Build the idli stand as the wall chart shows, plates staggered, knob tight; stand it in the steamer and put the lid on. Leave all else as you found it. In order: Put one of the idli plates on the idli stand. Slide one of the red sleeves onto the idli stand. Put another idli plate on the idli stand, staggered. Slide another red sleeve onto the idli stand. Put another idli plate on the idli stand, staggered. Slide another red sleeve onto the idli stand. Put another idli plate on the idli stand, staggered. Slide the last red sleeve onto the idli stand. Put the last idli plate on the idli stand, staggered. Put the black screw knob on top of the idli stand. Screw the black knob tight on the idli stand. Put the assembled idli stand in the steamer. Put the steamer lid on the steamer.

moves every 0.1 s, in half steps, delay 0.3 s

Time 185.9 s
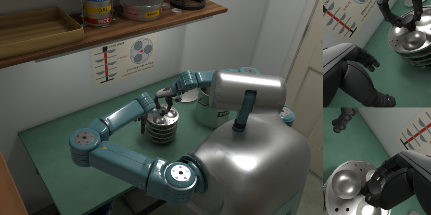C538 R516716524500600499426501568028t513525624i522568625m504568624e605672530 L491713492500600500531500405070t515495624i521411626m504411625e454666410

R498502501501532497500t501500500i500501500m500501500
R500500500501468497500t501499500i500502500m500502500
R502500499501414497500t501499500i500502500m500503500
R503500501499386498500t500498500i500503500m500503500e590500524
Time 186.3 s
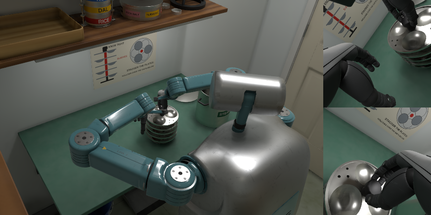C538 R516716525499600499475501597029t513524624i522568625m504568625e591671526 L491713492500600500531500405070t515495624i521411626m504411625e454666410

R503500501500380500500t500497500i500503500
R503500501501388502500t500498500i500502500e564496511
R502500503500400500500t500498500
R500498504500406500500t501499500m500501500
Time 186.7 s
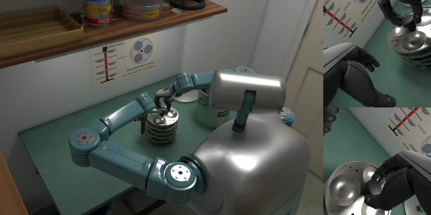C538 R516716524501600500416501554035t514522624i522572625m504572625e607672531 L491713492500600500531500405070t515495624i521411626m504411625e454665409

R501498502498408501500i500501500
R501500502498408501500t501501500i499500500
R499500503500402500500t501505500i500496500m500496500e445530488
R501502502502394499500
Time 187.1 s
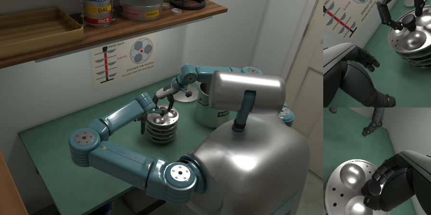C538 R516716525501600500401501485037t514520624i522573625m504573625e611673531 L491713492500600500531500405070t515495624i521411626m504411625e454666410

R502502499500412500500i500496500m500496500
R500500500500454500500t501503500i500498500m500501500
R500502500500514500500t501514497i499491498m500497499
R501504502502570499500t502527491i499483495m501493498
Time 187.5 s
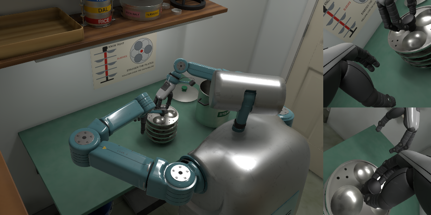C538 R516716525500600500434500425031t515524624i521571625m504569625e597677528 L491713492500600500531500405070t515495624i521411626m504411625e454666410

R500506500502600499500t502529490i499481494m501492497
R500504500501602502500t503527491i499480494m501490497
R498504501501596502500t503524492i499482495m500491498e547478510
R498506501500592500500t503522493i499484496m500492498e524468505
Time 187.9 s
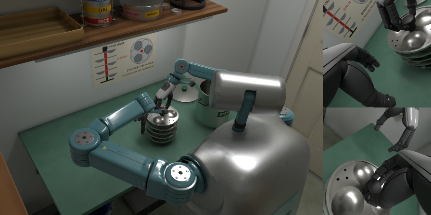C538 R517716525501600500411501454027t515527624i521569625m504569625e606678530 L491713492500600500531500405070t515495624i521411626m504411625e454666410

R498506501500590500500t503519494i499487496m500494498
R498506501500592500500t502515496i499490498m500496499
R498506501500600500500t502512497i499491498m500497499
R498506501500610500500t502510498i499493499e436492489
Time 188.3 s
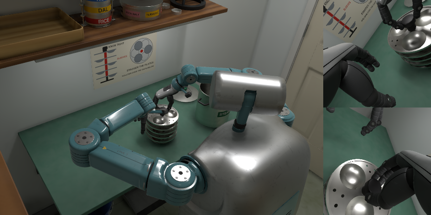C538 R516716524501600500402501521027t514527624i522569625m504568625e611672531 L491713491500600500531500405070t515495624i521411626m504411625e454665409

R497506502500618500500t502510498m500498500
R498504504502612499500t502507499i500495499
R499502503502572499500t501503500i500499500m500499500
R500502500502520499500t500501500i500501500m500501500
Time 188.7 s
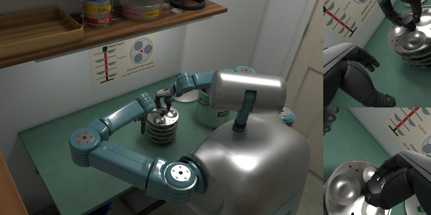C538 R516716524500600498446501584028t514525624i521569625m504568625e599671529 L491713491500600500531500405070t515495624i521411626m504411625e454666410

R500502500502456499500t501500500i500502500m500502500e536492514
R500500500502406499500t501499500i500503500m500503500
R503498501500386500500t500498500i500503500m500503500
R503500501500384500500t499498499e582504518
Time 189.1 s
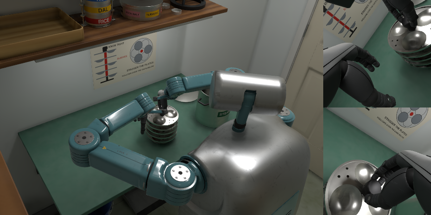C538 R516716524500600499462501592031t514524625i522570626m504570625e594671527 L491713492500600500531500405070t515495624i521411626m504411625e454666410

R503500501501392502500e559494510
R501498502499402503500t500498500m500501500
R501498502499406503500
R500498504500408500500
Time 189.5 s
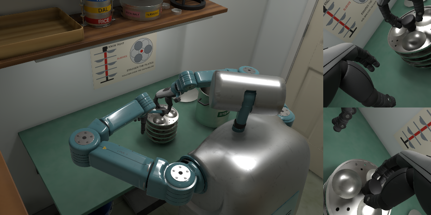C538 R516716524502600500406501535036t514522624i522573626m504572625e610671531 L491713492500600500531500405070t515495624i521411626m504411625e454666410

R499498503500408500500
R500500500500400500500
R500502500500392500500
R500500500499416503500
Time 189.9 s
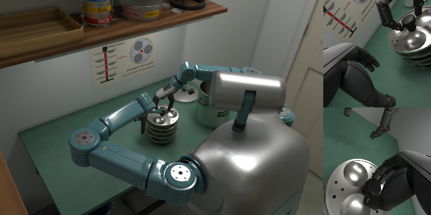C538 R517716525501600500405501467037t514520624i522573626m504573625e609674531 L491713492500600500531500405070t515495624i521411626m504411625e454666410

R499500498499460503500
hold
R501500502502498499500
hold
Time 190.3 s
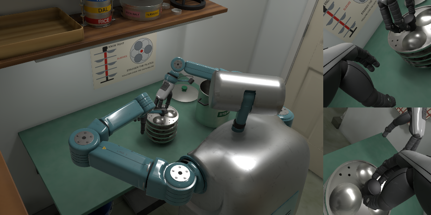C538 R516716525500600499438499422038t514520624i522573626m504573625e596676528 L491713492500600500531500405070t515495624i521411626m504411625e454666410

R500500500t501501500i500499500
Rt501505500i500495500m500495500
hold
Rt500501500i500499500m501500500
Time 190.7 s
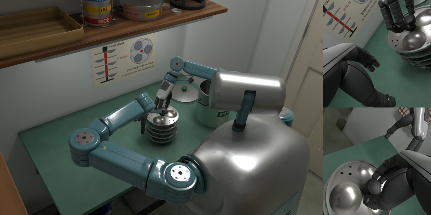C538 R516716525500600500439500421037t515520624i522573626m504573625e596676528 L491713492500600500531500405070t515495624i521411626m504411625e454666410

Rt501509498i499493498m500499499
Rt501519495i499487496m500495498
Rt502523493i499485496m500493498
R498502501500528500500t501518495i499487497m500495499
R498504501502572499500t501518494i499485496m501494498
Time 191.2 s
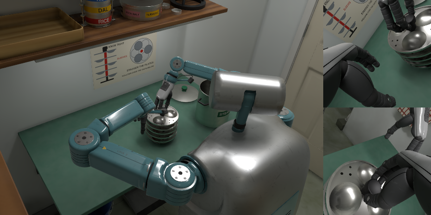C538 R517716525500600500439500421028t515526624i521569625m504570625e596676528 L491713492500600500531500405070t515495624i521411626m504411625e454666410

R500504500502598499500t501518495
R501504502500600500500t502519495e565480513
R501506502498594501500t502521494i499483495m500493498
R500506500498592501500t502519494i499485496
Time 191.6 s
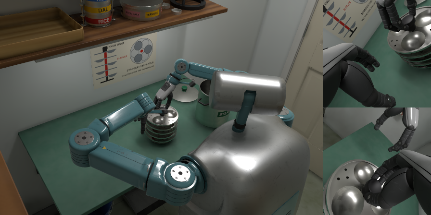C538 R516716525501600501411502454027t515527624i521569625m504569625e606676530 L491713491500600500531500405070t515495624i521411626m504411625e454666410

R501506502500594500500t502518495m500494499
R499506503500596500500t502516496i499487497m500495499
R499506503500604500500t502515496
R499506503499612498500t501515496i500488497
